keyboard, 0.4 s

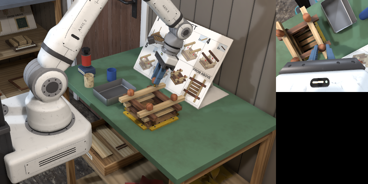R 94 717 1260, -36 93 -9, -24 0 97, 25. Base. Camera 828, 2 53 85, 100 -3 0

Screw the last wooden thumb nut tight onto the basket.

> d1 f11 x24
